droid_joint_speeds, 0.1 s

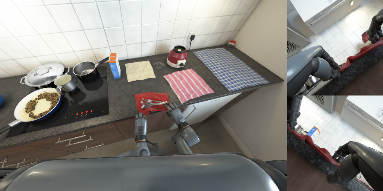R joints -34 15 -17 102 -20 27 23, 429 -179 897, 74 30 -60, 55 22 80, 48, tips 17 14 123, 26 79 125, 6 79 125, -15 79 121. L joints -3 25 -72 92 -95 -75 114, 379 -3 917, 82 3 -57, -57 -1 -82, 0, tips 16 -37 125, 24 -51 125, 6 -50 126, -13 -47 121. Torso joints 776. Base. Head -2 55. Camera 122 -2 1520, 57 -2 -82, -3 -100 0

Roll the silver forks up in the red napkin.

[0.06, -0.03, -0.02, -0.01, 0.00, -0.06, -0.01, 0.50, 0.000, 0.000, 0.000, 0.000, 0.000, 0.000, 0.000, 0.000, 0.000, 0.000, 0.000, 0.000, 0.00, 0.01, 0.00, 0.01, 0.00, 0.00, 0.00, 1.00, 0.000, 0.000, 0.000, 0.000, 0.000, 0.000, 0.000, 0.000, 0.000, 0.000, 0.000, 0.000, 0.000, 0.000, 0.000, 0.00, 0.00, 0.00]
